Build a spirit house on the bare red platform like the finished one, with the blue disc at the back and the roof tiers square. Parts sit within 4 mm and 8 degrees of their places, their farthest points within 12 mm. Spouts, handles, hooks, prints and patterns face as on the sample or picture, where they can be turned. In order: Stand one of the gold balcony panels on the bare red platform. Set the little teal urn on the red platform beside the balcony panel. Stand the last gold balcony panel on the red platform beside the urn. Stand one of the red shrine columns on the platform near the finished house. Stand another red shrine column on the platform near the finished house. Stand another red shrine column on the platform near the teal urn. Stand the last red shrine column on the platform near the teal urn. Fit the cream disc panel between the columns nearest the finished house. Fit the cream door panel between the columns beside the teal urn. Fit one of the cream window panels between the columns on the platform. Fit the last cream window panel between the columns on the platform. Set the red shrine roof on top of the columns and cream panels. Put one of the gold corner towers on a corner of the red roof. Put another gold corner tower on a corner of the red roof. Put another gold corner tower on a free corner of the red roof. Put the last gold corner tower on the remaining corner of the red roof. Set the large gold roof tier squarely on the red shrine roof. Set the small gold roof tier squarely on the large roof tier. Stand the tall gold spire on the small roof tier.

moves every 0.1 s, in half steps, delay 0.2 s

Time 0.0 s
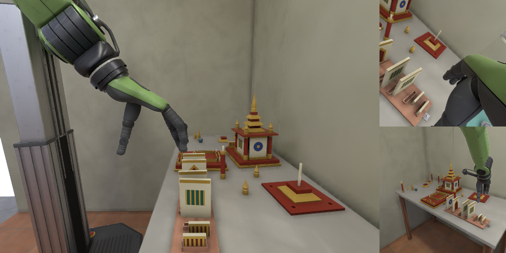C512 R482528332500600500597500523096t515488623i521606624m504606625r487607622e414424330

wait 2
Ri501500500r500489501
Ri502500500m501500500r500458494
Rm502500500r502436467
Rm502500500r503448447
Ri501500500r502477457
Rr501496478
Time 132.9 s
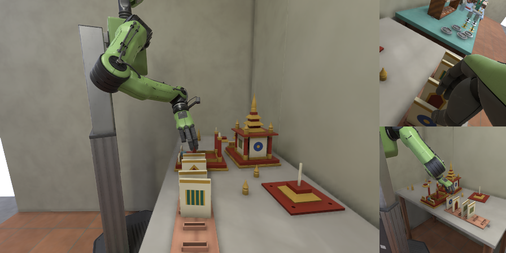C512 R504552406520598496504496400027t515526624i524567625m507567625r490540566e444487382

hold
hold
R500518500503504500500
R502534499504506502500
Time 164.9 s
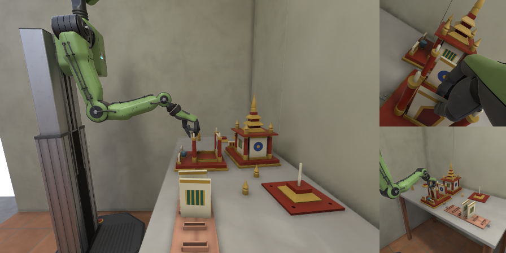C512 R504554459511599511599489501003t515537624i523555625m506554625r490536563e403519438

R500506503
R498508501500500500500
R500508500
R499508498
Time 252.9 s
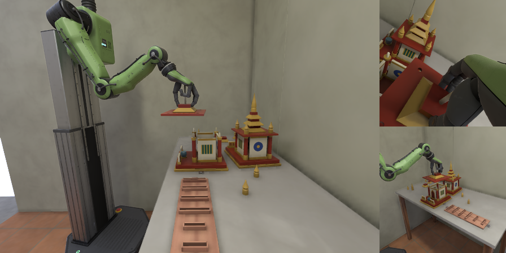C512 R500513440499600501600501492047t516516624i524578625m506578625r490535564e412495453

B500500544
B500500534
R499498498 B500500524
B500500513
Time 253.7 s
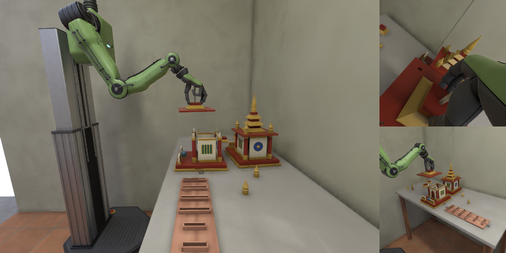C512 R508513467499600500599501511047t516516624i524578625m506578625r490535564e419495461

R500496503500500500500
hold
hold
hold
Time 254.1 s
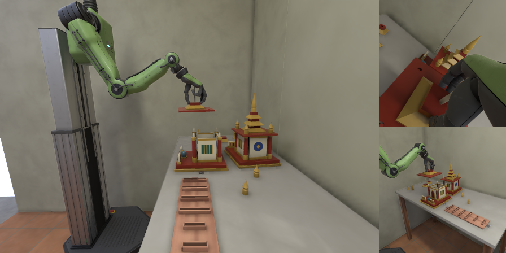C512 R508513467499600500599501511047t516516624i524578625m506578625r490535564e419495461

R513508491500504500500
R527520483500506500500
R540534474499510498500
R547546469499512498500
R540554466499512498500
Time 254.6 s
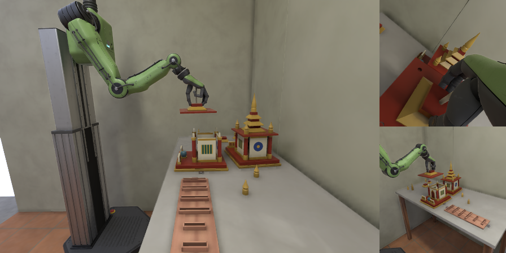C512 R512517464499600500600501507047t516516624i524578625m506578625r490535564e421494458

R529554472500510497500
R516546484
R507536493
R500528497
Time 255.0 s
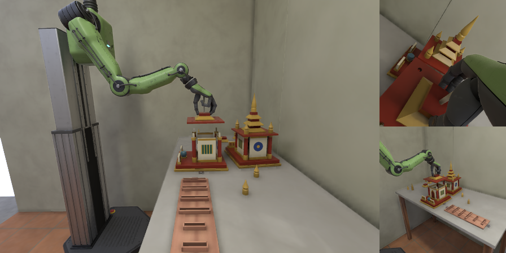C512 R521529458500600500600500499047t516516624i524578625m506578625r490535564e424492455

R499524498
R498514501500500500500
hold
hold
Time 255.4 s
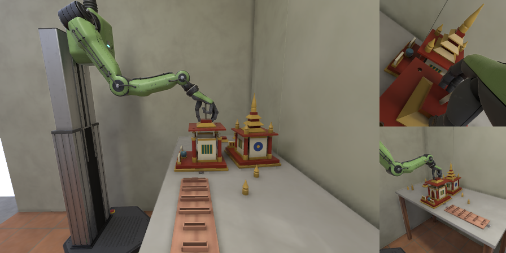C512 R521535457500600500600500499047t516516624i524578625m506578625r490535564e423492455

hold
R500496500
hold
hold
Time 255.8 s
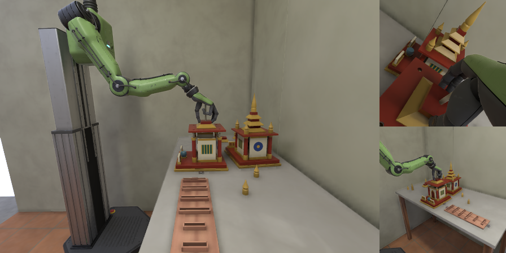C512 R521535457500600500600500499047t516516624i524578625m506578625r490535564e424492455

R500496500
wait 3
R497500500502502499500
R497506500
R498508501502502499500
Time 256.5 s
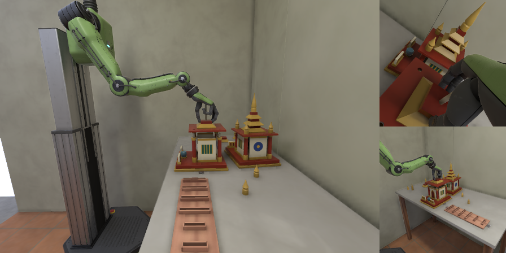C512 R521536457501600500600499498047t516516624i524578625m506578625r490535564e423492454

R498508501
R498508501
R498506501
R498502501
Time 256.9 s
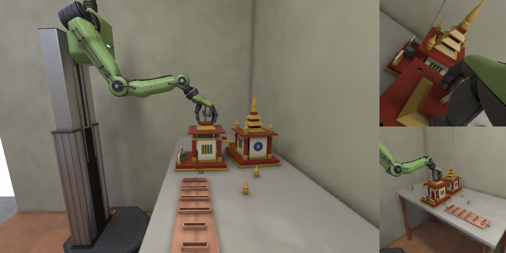C512 R521538457501600501600499497047t516516624i524578625m506578625r490535564e423493454

hold
hold
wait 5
R498506501
R500514503
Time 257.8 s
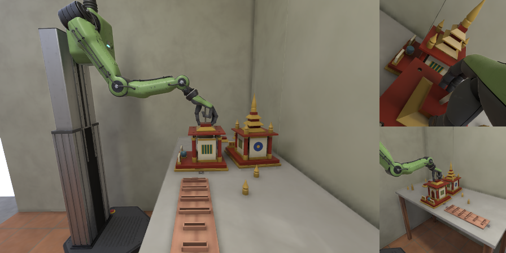C512 R521539457501600501600499497047t516516624i524578625m506578625r490535564e423493455

R501518502
R500516500
R500510500
hold
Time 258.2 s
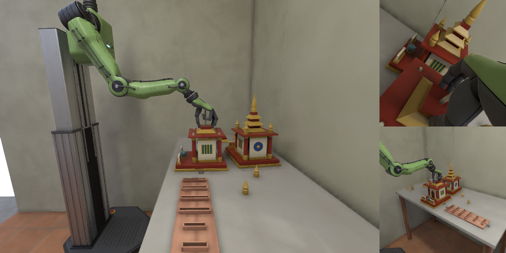C512 R521543457501600501600499498047t516516624i524578626m506578625r490535564e423493455

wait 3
Rt501513498i499493499m500493499r500499501
R497498500t500501500i500500501m500499500r500500499
Rt500499500i500502500m500501500r500500499
Rt500498500i500503500m500503500r500501500
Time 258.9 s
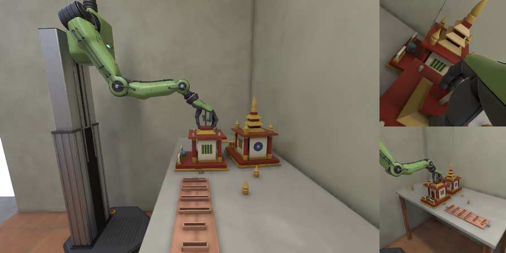C512 R521543457501600501600499498047t516516624i523578626m506578626r490535564e423493455

Rt500497500i500503500m500504500
R498496501t500492500i500507500m500508500r500501501
R498482501t500492500r500503501
R499464498r500503502
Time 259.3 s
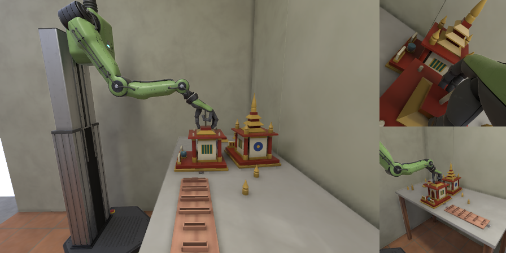C512 R521543457501600501600499497054t515513624i524582626m506582626r490536564e423493455

R494450482500506500500m500501500r500503502
R486448461502514499500r500502501
R475482437500520497500
R467520416499526496500
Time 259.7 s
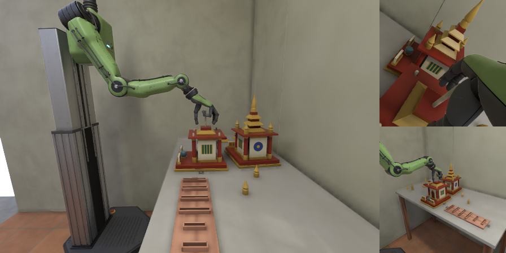C512 R520534455502600501600499494067t515506624i524587626m506588626r490539566e421494452

R465542410501528494500t500501500
R464548412501526494500
R461550415500524493500
R459548416500522493500
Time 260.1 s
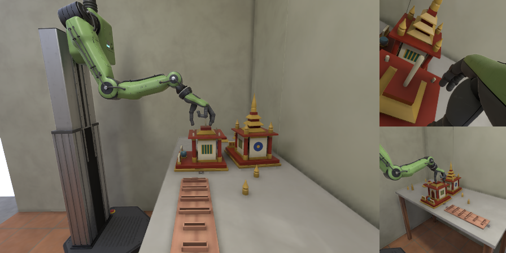C512 R512540435506600501596495473066t515506624i524587626m506587626r490540566e412497441

R458546417500520493500
R458544417500518493500
R460536428500516493500
R465528441500512493500
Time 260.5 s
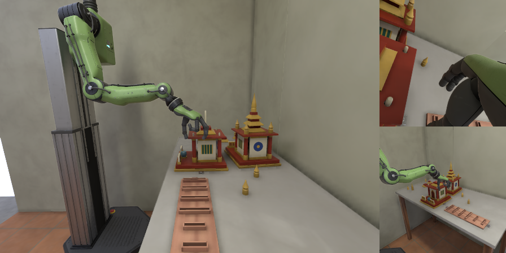C512 R504549419511599500591490460066t515506624i524587626m506587626r490540566e402498431

R474520457499508496500
R483512470499506498500
R491504484
hold
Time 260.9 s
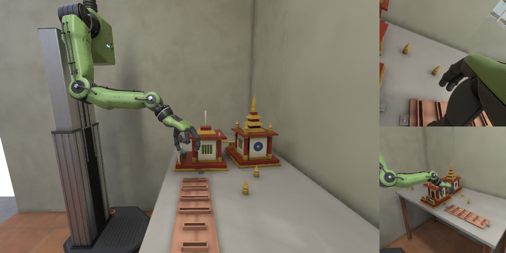C512 R497555407515599499587487453066t515507624i524587626m506587626r490540566e396497425

hold
hold
B503500501
B511500502
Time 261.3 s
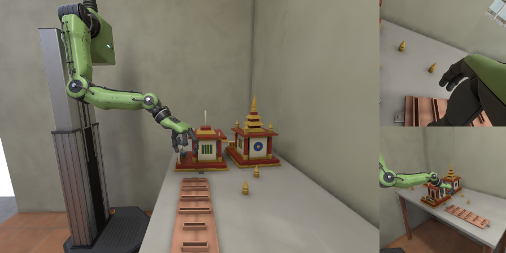C512 R497555406515599499587486452066t515507624i524587626m506587626r490540566e396497425

R503502500 B522500504
R507504500500500500500 B534500507
B545500509
B553501511
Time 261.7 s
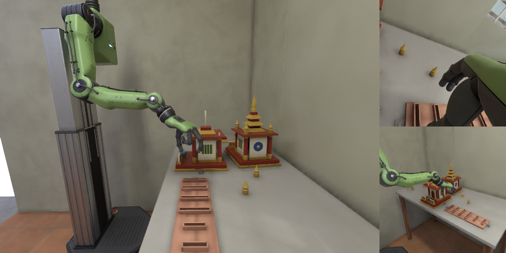C512 R506555407516599499587486453066t515507624i524587626m506587626r490540566e405497425

B559501512
B562501511
B564501511
B564501512
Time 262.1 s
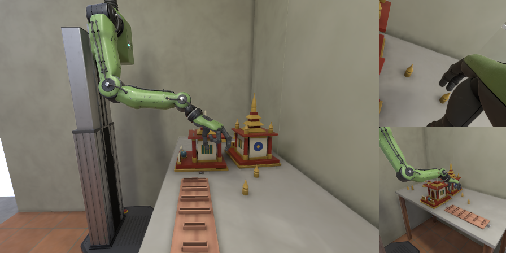C512 R535555413515599500589486456066t515507624i524587626m506587626r490540566e433497427

B562501511
B556500510
B550500509
B541500509
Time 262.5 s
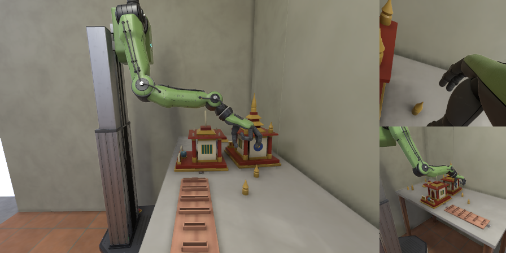C512 R565556419515599500590486459066t515507624i524587626m506587626r490540566e463497429

B530500507
B519500504
hold
hold
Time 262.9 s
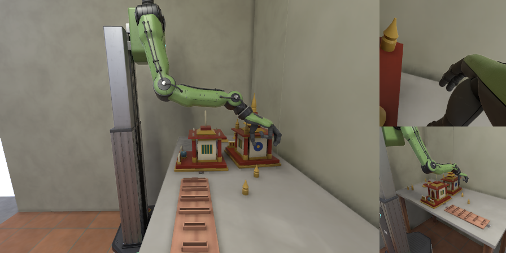C512 R582556423515599500591486461066t515507624i524587626m506587626r490540566e478497431

hold
hold
hold
hold
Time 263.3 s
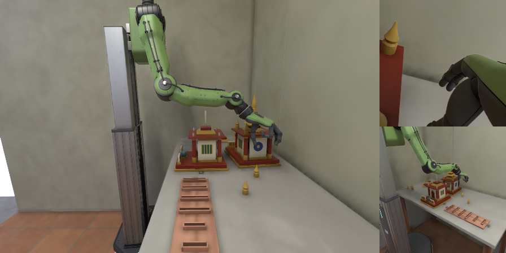C512 R580555423516599500591486461066t515507624i524587626m506587626r490540566e478497431

R491512494501502504500t500508500i500494500m500492500
R478522486500504510500t500512500i500490500m500488500
R469534481499506513500t499512500i500490500m500488500
R466542477499508516500t499509500i500490500m500494500
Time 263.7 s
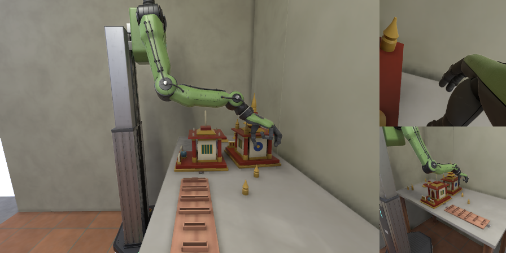C512 R578558421512599500591489459054t516513624i524582626m506581626r490540566e478497431

R468548479500506514500t500502500m500495500
R476546483498504511500t500502500
R483540490500500507500i500497499m500497499
R492528496t501507499i500496499m500495499r500501498
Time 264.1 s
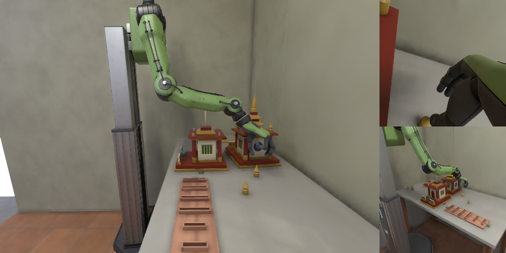C512 R571568417502600499590498455038t515520624i524572626m506573626r490540566e478497431

R496516498500500503500t500502500i500500499m500500499r500501500
Ri500501500m500501500
R500500500500500500500r500500501
hold
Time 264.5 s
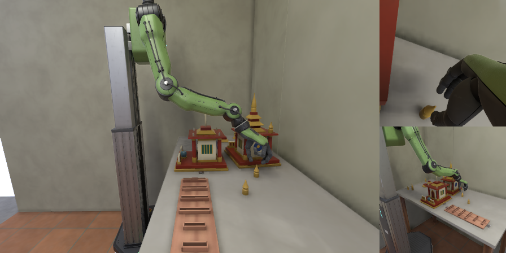C512 R570572416499600499590500456033t515523624i524571625m506571625r490541565e480497432

R498500501t500499500
R498512501500498500500
R498528501
R498534501500496500500
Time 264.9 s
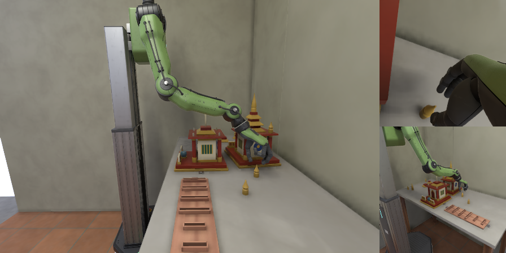C512 R570573416500600499590500456035t515522624i524571625m506572625r490541566e480497432

R498534501
R498530501500498500500
R500524500
R500520500500498500500
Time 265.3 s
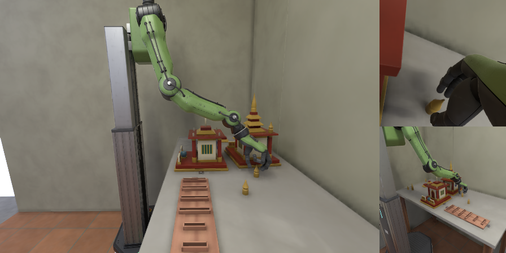C512 R570581417500600500591500458035t515522624i524571625m506572625r490541566e483497434

R500514500
R500508500
hold
R500500500
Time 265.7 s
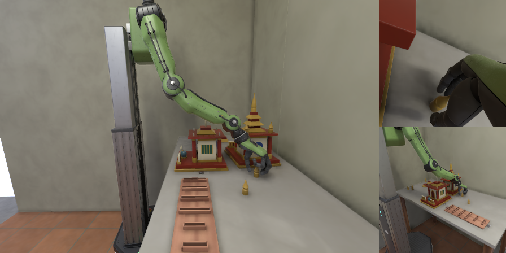C512 R570584417500600500591500459035t515522624i524571625m506572625r490541566e486496435

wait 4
R502500499
hold
hold
hold
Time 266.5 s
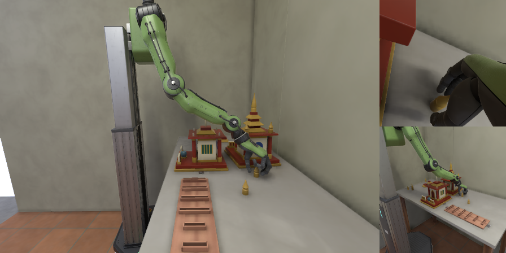C512 R570584416500600500591500459035t515522624i524571625m506572625r490541566e486496435

Rt500509500i500493500m500492500
Rt500512500i500489500m500489500
Rt500512500i500489500m500488500
Rt500503499i500499500m500499500
Rt501507498i499498499m500497499r500500498
Rt501512496i499496498m500495497r500500497
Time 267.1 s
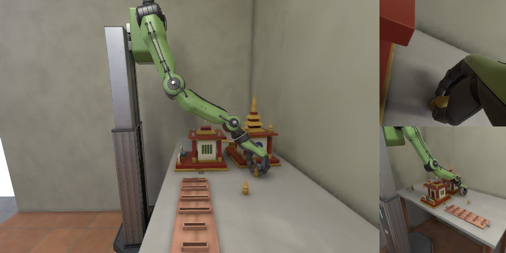C512 R570584416500600500591500459014t515532625i524561625m506561625r490541566e486496435

Rt501513496i499493498
Rm500494497r500500497
Rr500500497
hold
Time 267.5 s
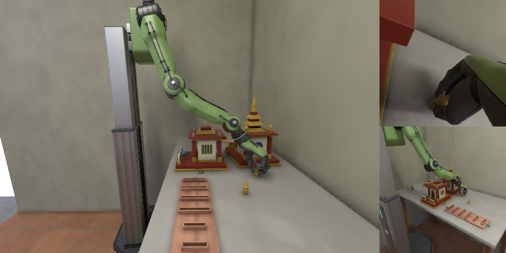C512 R570584416500600500591500459012t515535623i523561625m507561625r490541563e486496435

Rm499494498r500500497
R500494500
R500484500r500501497
R498468501499502498500
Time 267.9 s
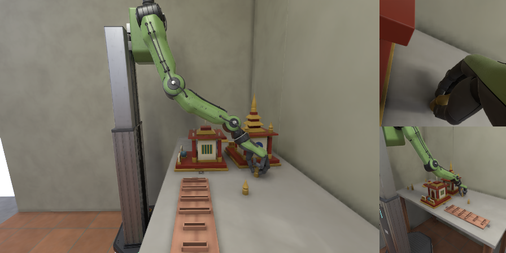C512 R570584416500600500591500459012t515535623i524561625m506561625r490541559e486496435

R498452504500502497500
R494442509501502494500r499501499
R489438515500500493500
R482436523500498493500
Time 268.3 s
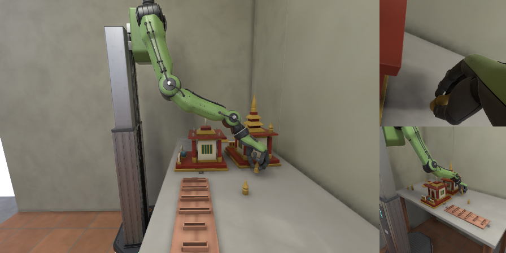C512 R570576417501600500591498458012t515535623i524561625m506561625r490542557e478497432

R477436529500494493500
R468436535500494493500
R462436540501492494500
R454436543502492496500
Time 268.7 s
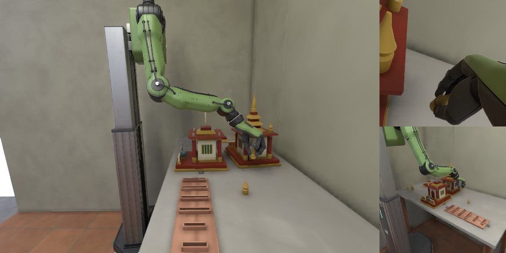C512 R565562422507600500592493460012t515535623i524561625m506561625r489542556e466498428

R447436546500492497500
R441436548500490500500
R435438547500492503500
R433442543501492504500
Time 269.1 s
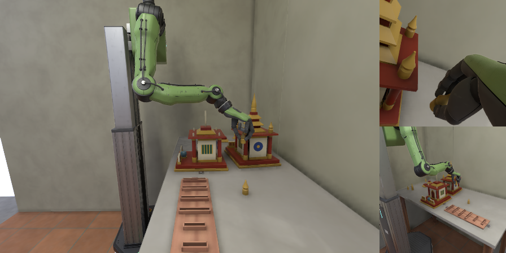C512 R555547431510600500594491466012t515535623i524561625m506561625r489542556e452496425

R433448541499492506500
R442466532499492506500
R455488523499492506500
R472508515501494504500
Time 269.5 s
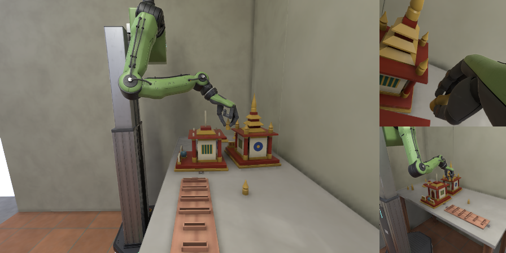C512 R540535439507600500596494472012t515535623i524561625m506561625r489542556e442493423

R489522508501496502500
R498522504501496502500
R500512503
hold
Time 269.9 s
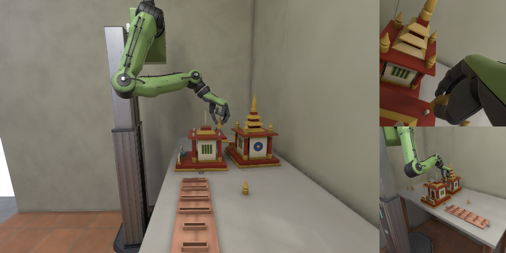C512 R535537442504600501597496476012t515535623i524561625m506561625r489542556e438493425

R500500500500500500500
hold
R500502500
R500506500500498500500
R500510500
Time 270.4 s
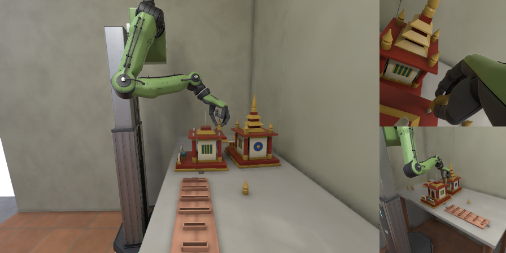C512 R535538442504600501597496476012t515535623i524561625m506561625r489542556e438493425

R500512500499496498500t500510497r500501499
R501510502
R500510500500498500500
R500510500
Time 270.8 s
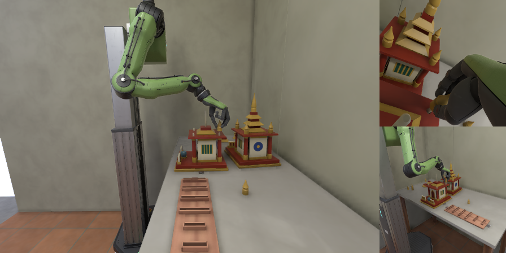C512 R535540442505600500598495479012t515535624i524561625m506561625r489543556e437493426

R500512500500498500500
R500508500
hold
hold
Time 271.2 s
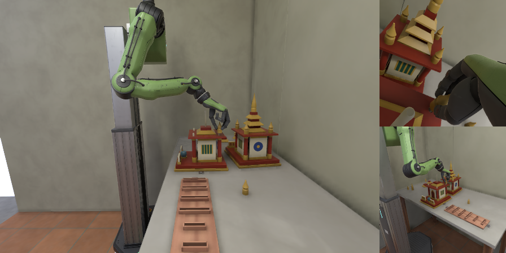C512 R535542442505600500598495480012t515535624i523561625m506561625r489543556e437493426

R498506501
R497514502500498500500
R497516502
R497514500500498500500
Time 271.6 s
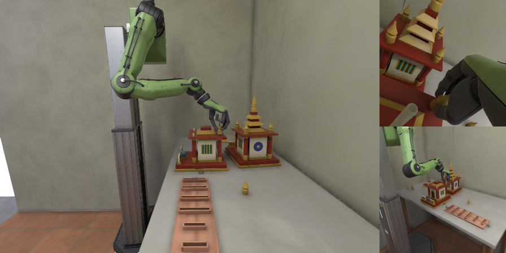C512 R535544442505600500598495480012t515535624i523561625m506561625r489543556e437494427

R499508498
R499506498
hold
hold
R500502500t500505498i500497499m500497499
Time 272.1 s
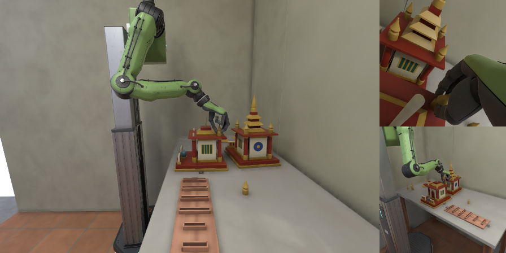C512 R535545442505600500598495481012t515535623i524561625m506561625r489543556e437494427

R500500500500500500500t500499500i500499500m500499500
Rt500498500i500502500m500502500
Rt500498500i500503500m500503500
Rt500497500i500504500m500504500
R500498500t500491500i500509500m500509500r500499502
R500482500t500491500r500499505
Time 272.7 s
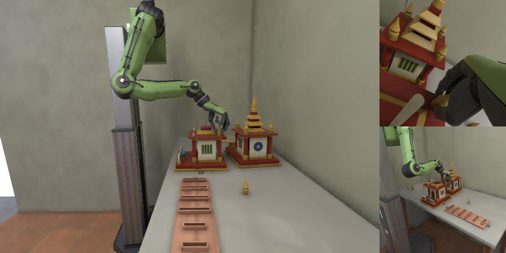C512 R535545442505600500598495481017t515532624i524564625m506564625r489543556e436494427

R502468496499502498500
R503464480497506502500t500496501r500499505
R506472461492512506500r501499505
R517502441493516507500
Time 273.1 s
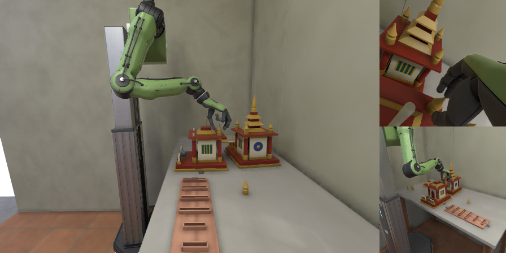C512 R535540440505600499598495479034t514523624i524572625m506571625r489542561e437492423

R526534427495520506500r500499503
R529546420496522505500r500499502
R529548420497524502500
R529548420498524501500
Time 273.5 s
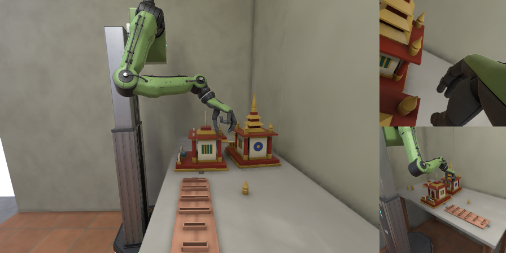C512 R539545425500600494594498465035t514522625i524572625m506572625r490541565e445490417

R528548419500524500500
R524548416500526500500
R521546416502526499500
R519546417502526496500
